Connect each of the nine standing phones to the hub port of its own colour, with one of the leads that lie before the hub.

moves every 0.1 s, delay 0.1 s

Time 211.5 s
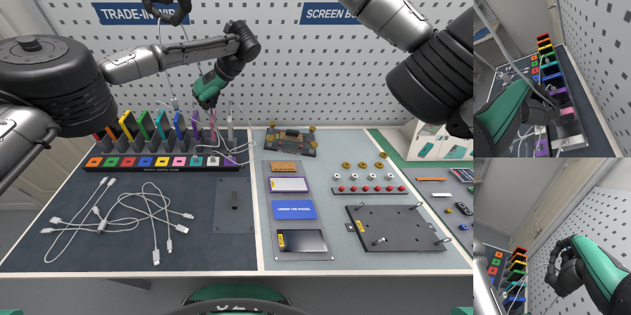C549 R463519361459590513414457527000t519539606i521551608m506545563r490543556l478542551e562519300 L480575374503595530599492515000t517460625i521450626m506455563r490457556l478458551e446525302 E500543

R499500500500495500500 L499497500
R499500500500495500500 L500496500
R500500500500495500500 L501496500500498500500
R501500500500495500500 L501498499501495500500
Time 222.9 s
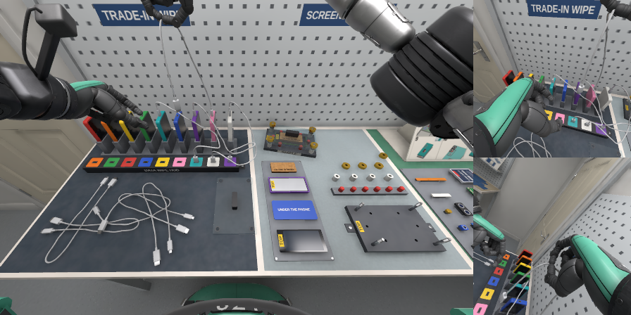C549 R463520361457590508411456516000t519539606i521551608m506545563r490543556l478542551e558520300 L446556333549582530552500414026t515481624i515425625m506456574r490459566l479461559e372530240 E500543

L519499528500501501500
L518498527
Re501500500 L517498523501500501500e511489528
L515499519501500501500t501497500i500502500
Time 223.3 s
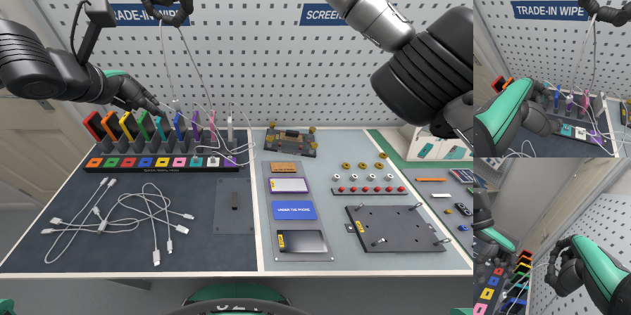C549 R463520361457590507411456516000t519539606i521551608m506545563r490543556l478542551e558520300 L453556343549583529550500414026t515481624i515425625m506456574r490459566l479461559e375527254 E500543

L512499515t501494500i500504500
L510498512t500495500i500504500
L508500508t500496500i500504500
L506500505t500499500i500502500
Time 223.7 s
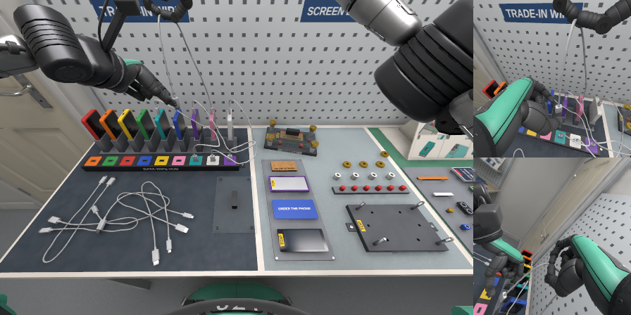C549 R463518360457590507411456516000t519539606i521551608m506545563r490543556l478542551e558518300 L458554350548583529550501413019t515477624i515428625m506456574r490459566l479461559e379522261 E500543

Lt500495499i500506499m500500499r500500499l500500499
L501499501t500501500i499500500m499500500r500500501l501500500
Lt500497499i500504499m500500499r499500500
Lt500501501i500500501m500500501r500500501l500500501
